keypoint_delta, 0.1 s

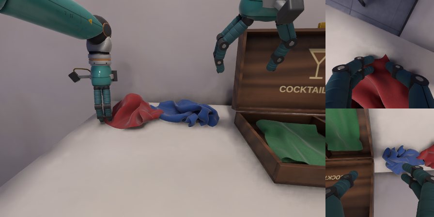R 176 35 342, 4 91 42, -99 0 10, 88, tips 0 -53 146, 12 52 147, -12 52 147. L -175 197 442, -1 100 -7, -23 7 97, 22, tips 0 20 145, 12 -19 146, -12 -19 146. Base. Head 6 22. Camera 215, 0 37 93, 100 0 0

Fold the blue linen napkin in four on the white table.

R500500500505500500496500500t500500500i500500500m500501500 L500504500499500505501500496t500500500i500500500m500500500 B500500500
